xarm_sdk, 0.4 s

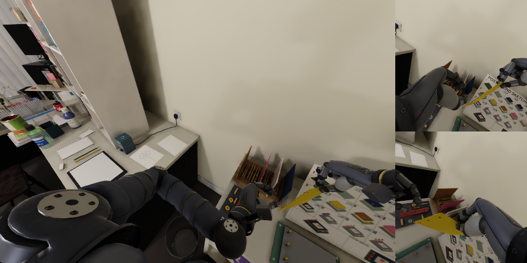R 494 -197 344, 2 5 -100, 83 55 5, 0, tips 14 40 124, 23 49 125, 5 54 124, -10 43 56, -22 42 51. L 417 -81 293, 50 -76 -41, -83 -55 0, 16, tips 15 -31 124, 24 -63 125, 6 -62 125, -10 -40 66, -21 -39 59. Base. Camera 125 41 740, 67 37 -64, 48 -88 0
right.set_servo_cartesian([493.5, -197.4, 343.6, 177.4, -1.7, 123.5])
right.set_gripper_position(0)
right.move_thumb(13.8, 40.2, 124.5)
right.move_index(22.5, 49.4, 125.3)
right.move_middle(5.4, 53.8, 124.4)
right.move_ring(-10.3, 42.6, 56.3)
right.move_little(-21.8, 41.8, 51.3)
left.set_servo_cartesian([417.0, -81.5, 293.0, 179.5, -65.9, -55.9])
left.set_gripper_position(146)
left.move_thumb(15.1, -31.0, 124.1)
left.move_index(23.5, -62.7, 125.2)
left.move_middle(6.2, -62.2, 125.2)
left.move_ring(-10.0, -40.5, 65.7)
left.move_little(-20.9, -38.7, 59.5)
base.move(0.0, 0.0, 0.0)

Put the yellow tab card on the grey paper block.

right.set_servo_cartesian([493.4, -197.7, 343.6, 177.4, -1.7, 123.5])
right.set_gripper_position(3)
right.move_thumb(19.6, 61.3, 115.6)
right.move_index(21.8, 44.2, 122.2)
right.move_middle(5.2, 47.2, 121.0)
right.move_ring(-10.6, 42.1, 55.7)
right.move_little(-21.2, 40.9, 52.1)
left.set_servo_cartesian([414.2, -95.6, 288.7, 182.3, -66.3, -53.7])
left.set_gripper_position(147)
left.move_thumb(15.3, -30.8, 124.1)
left.move_middle(6.2, -62.1, 125.2)
left.move_little(-20.6, -38.7, 59.6)
